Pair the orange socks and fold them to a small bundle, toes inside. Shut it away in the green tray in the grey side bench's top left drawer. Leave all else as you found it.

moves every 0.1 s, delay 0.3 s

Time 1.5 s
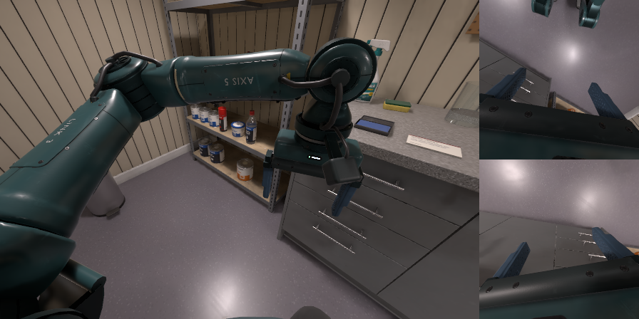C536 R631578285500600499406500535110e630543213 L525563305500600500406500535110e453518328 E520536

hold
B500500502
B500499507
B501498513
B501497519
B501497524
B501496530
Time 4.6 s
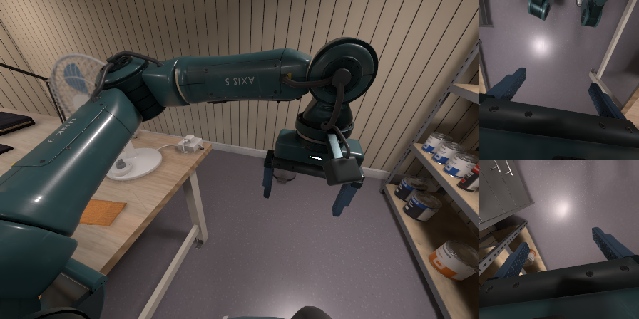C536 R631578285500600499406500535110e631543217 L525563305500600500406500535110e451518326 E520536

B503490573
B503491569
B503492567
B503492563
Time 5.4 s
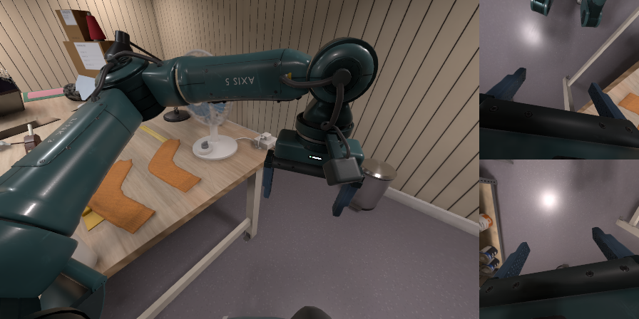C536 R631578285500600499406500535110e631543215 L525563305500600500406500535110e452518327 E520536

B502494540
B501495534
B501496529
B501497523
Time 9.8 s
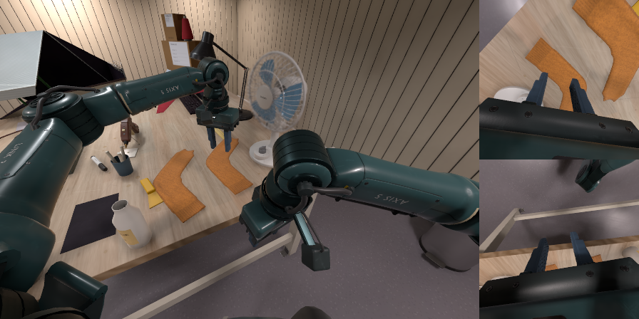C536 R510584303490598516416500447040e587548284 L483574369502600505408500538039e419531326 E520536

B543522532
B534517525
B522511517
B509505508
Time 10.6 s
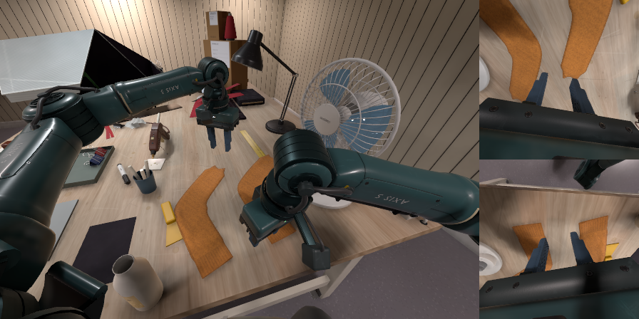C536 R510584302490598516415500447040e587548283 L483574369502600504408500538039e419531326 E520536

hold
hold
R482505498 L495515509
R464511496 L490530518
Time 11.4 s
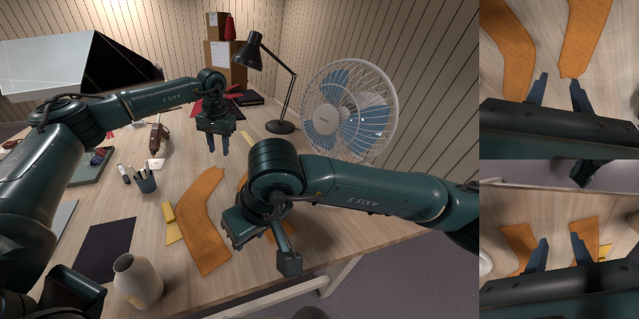C536 R497588301490598516415500447040e576549288 L479584375502600504408500538039e419536327 E520536

R486527502500499501500 L498530505
R494523503 L500523502
R498518503 L500518501
R498515503 L500514501
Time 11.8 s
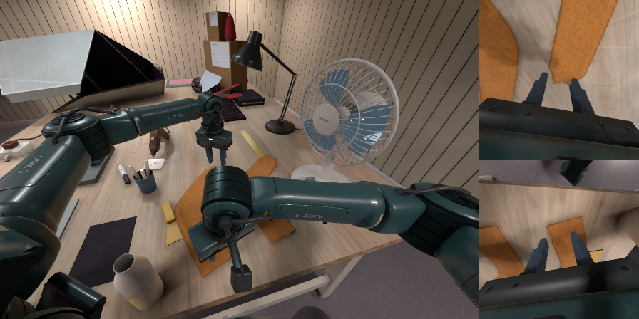C536 R487599302490598516416500446040e566554290 L477599379502600504407500538039e419542327 E520536

R499508502 L500508500
R500502500
hold
R500500500
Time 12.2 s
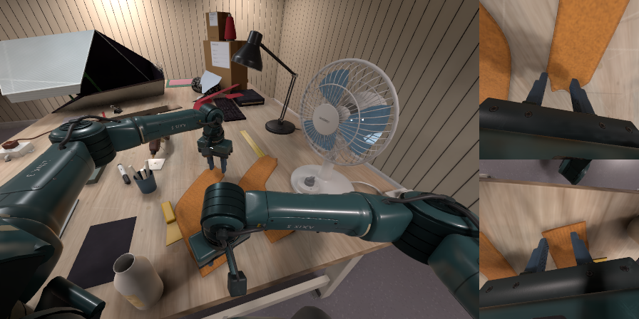C536 R486605303490598516416500446040e566557289 L477605380502600505407500538039e420545327 E520536

hold
R499503500500501500500 L500502500
R499506500500502500500 L501506500
R499508501 L501509501500500499500
R499509501 L500510501
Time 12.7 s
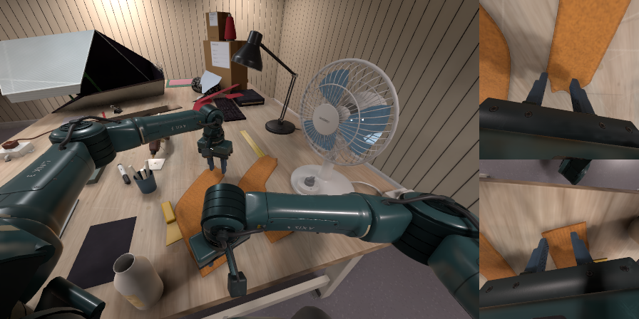C536 R486605303490598516416500446040e566557289 L477605380502600505407500538039e420545327 E520536

R499510501 L499510500
R499509501 L500510500
R500509501 L501508501
R500507501 L500508500500500500497
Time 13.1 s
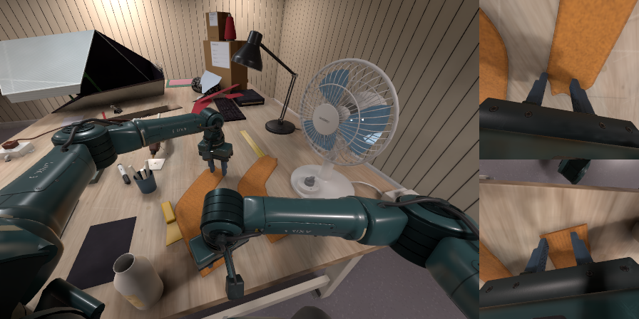C536 R485609303490598516415500447040e565559289 L477610380503600505407501538039e420547327 E520536

R500507501499501500500 L500508500499500500509
hold
hold
hold
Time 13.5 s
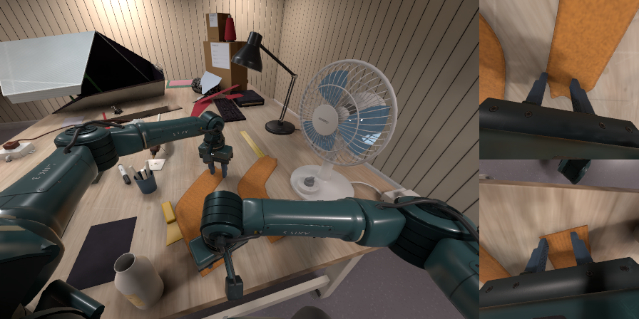C536 R485609304490598517415500447039e565559290 L477610380502600506407499538037e420547328 E520536

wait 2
R500506501500500500490 L500507500500500499490
R500504500500500500490 L500506500500500499490
R500503500499500500490 L500505500499500499490
R501503500499500500490 L500504499499500499490
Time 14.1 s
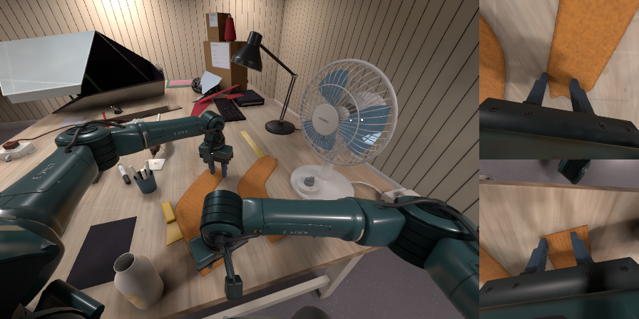C536 R485609304490598517415500448031e565559289 L477610380502600506407499538033e420547328 E520536

R501503501500500500490 L501504499499500499490
R501503500500500500490 L501503499499500499490
R501502500500500500492 L500503499500500500491
L500503500500500500497
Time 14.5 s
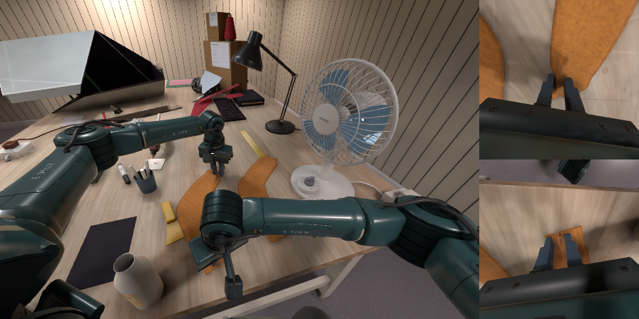C536 R485609303490598516415500448011e565558289 L477610380502600505407500537014e420547327 E520536

R500503501500500500497
hold
L500504500
R500502500
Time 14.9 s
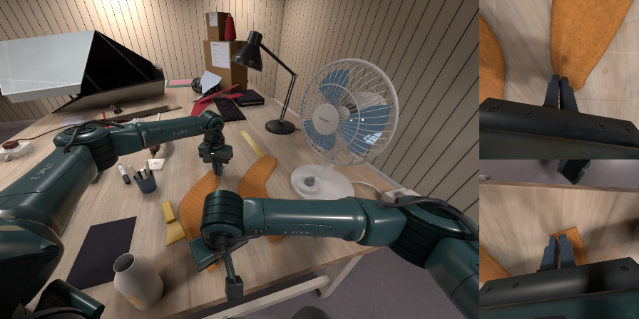C536 R485609303490598516415500448004e565558289 L477610380502600505407500537004e420547327 E520536

hold
R500502500500500500508
hold
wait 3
R501493503498503500500 L502493501501499499500
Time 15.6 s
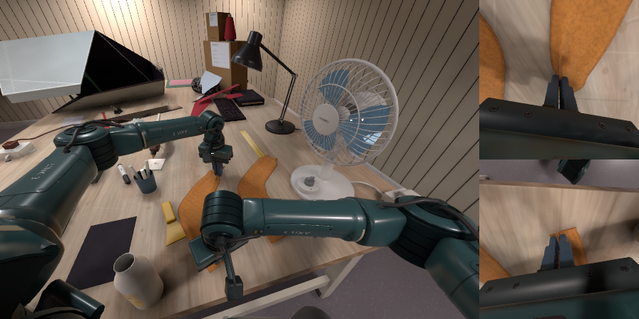C536 R485609303490598517415500448005e565558289 L477610380502600505407500537004e420547327 E520536

R502482506496505501500 L504482502502497499500
R502474507495506501500 L505472503503495499500
R503471508495507501500 L505469503503494499500
R502468508494508502500 L505466505504493499500
R502466509494509503500 L506465506504493499500
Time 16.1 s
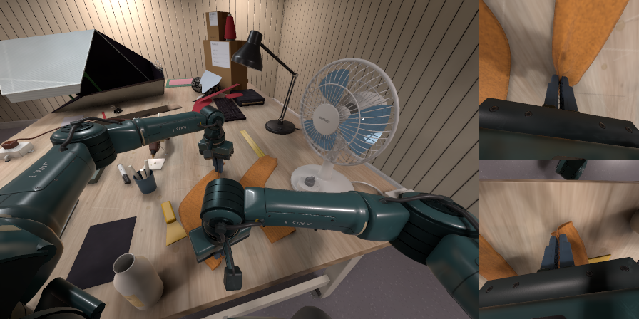C536 R486601305490599512411496454005e565555290 L479601381503600509405500532004e420544327 E520536

R503465509494510503500 L507464506504493499500
R503466509494510502500 L507465507504492499500
R503466510494510503500 L507465509504492499500
R502467510495510504500 L507466510504493499500
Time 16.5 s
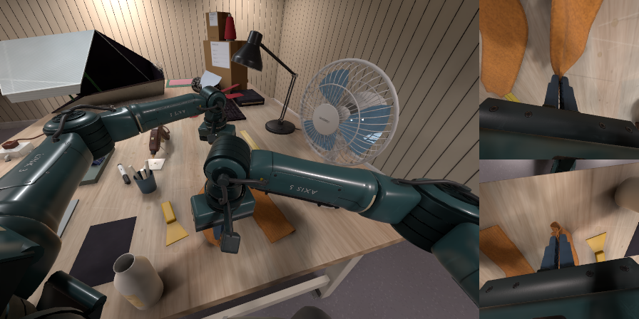C536 R487587309487599505407489466005e566549291 L481588383503599514403500523004e421538328 E520536

R503468512495510503500e502478501 L509468513504494499500
R502472515495509503500 L511472518504496499500
R501482519497507502500 L513482525503500500500
R502494521499504501500 L515494529503505500500
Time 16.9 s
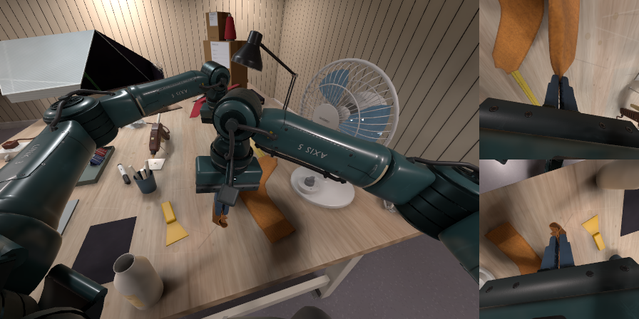C536 R488573313482598499403482482004e565541291 L485573388503598521401501513004e426532329 E520536

R508508518500501499500 L519508526504508498500
R515519514501498497500 L523518520504510497500
R521525508501495496500 L525525511505510496500
R523527502501493496500 L525528504506509495500
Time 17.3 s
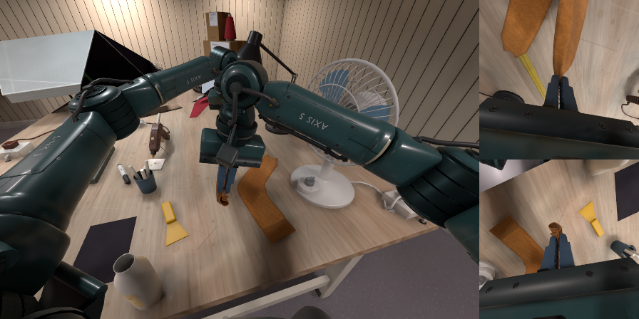C536 R490569321481598497403481489004e564539291 L491569399506597525402501518004e438530330 E520536

R524528499501493495500 L524529501506508495500
R525528499501493495500 L525528500506508495500
R525527499501493496500 L526528499505508495500
R525527499501493496500 L525527499504507495500
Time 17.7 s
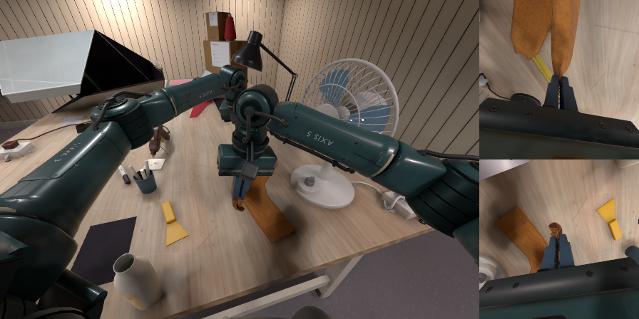C536 R499581323488599497403487480004e571544290 L502581402516594530405506531004e441537331 E520536

R524526499501494496500 L524525499504506496500
R523524499501494497500 L523524499503506496500
R521520499501495498500 L521521499502505497500
R519518499500496498500 L518519499502504497500
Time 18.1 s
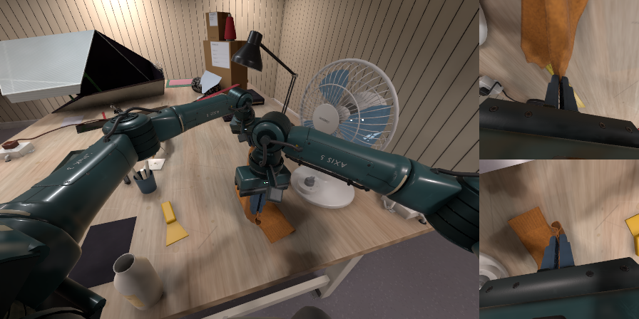C536 R510593323494600498405493470004e578549287 L513593401526590534410510542004e443544331 E520536

R517517499500496498500 L518517499502504497500
R517517499501497497500 L517516500502504497500
R518516499501498497500 L518516499502503497500
R517514499501498498500 L517514499502501497500
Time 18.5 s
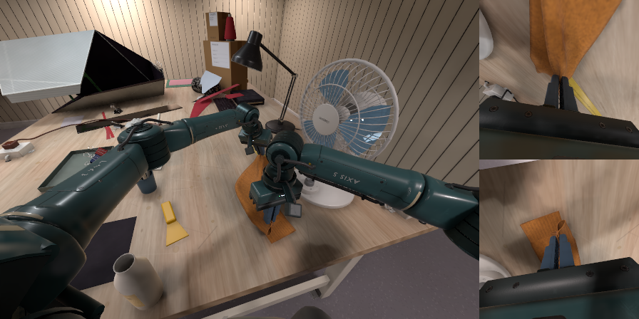C536 R519601322497600498407496463004e585552284 L522601401532588535413512549004e448549331 E520536

R511508499 L510509500
L503503500
hold
hold
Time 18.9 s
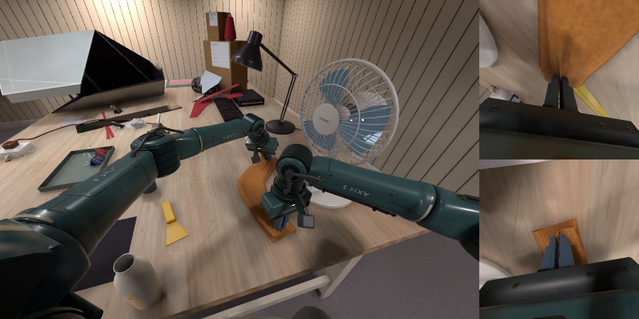C536 R526607322500600500408500460004e589554282 L529607400536586536415514551004e453553330 E520536

R500493500500502500540 L497494498500499500540
R501484499500504500540 L493488495500498501540
R503476496500508500540 L488482493499497501540
R506472493500514500535 L484479491497495502536
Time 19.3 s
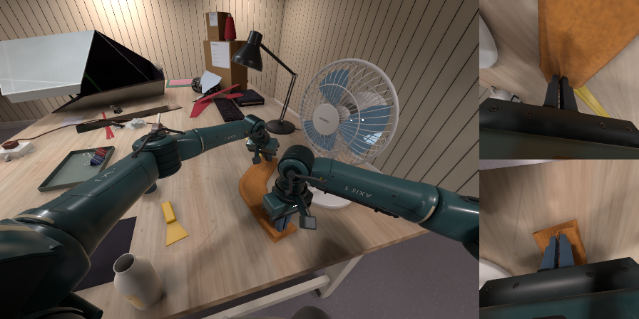C536 R526606322500600499408500461011e589553282 L528606400536586536415514551010e452552330 E520536

R509472489500524500500 L475477491492487504500
R512475485500532500500 L466478492488478506500
R514480482499535500500 L461482494485474506500
R514483483499536500500e516489490 L461488496483472505500
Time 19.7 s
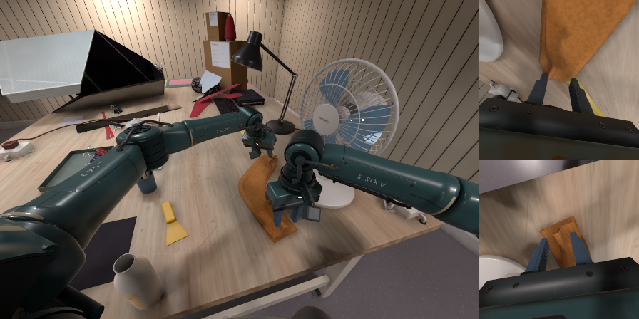C536 R528594319500600500401500483047e592548281 L521598396529589535410514540046e445547331 E520536

R514486483499536500500e517482489 L462491497482471504500
R514489482500535500500 L464491497482472502500
R514490482500536500500 L464492498483472500500
R513491483499536500500 L463493498483471498500
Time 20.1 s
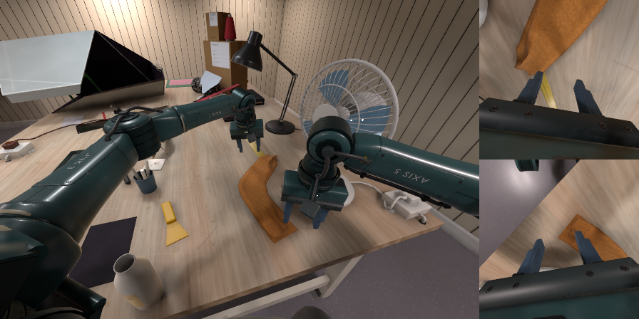C536 R534586311500600500407500536055e600543276 L504591395510597520401511497055e443541331 E520536

R513494483499536500500 L463495498483472496500
R514495483499536500500 L464495498484472494500
R514496483500536500500 L465496498485472492500
R512496484500533500500 L464498498486471491500
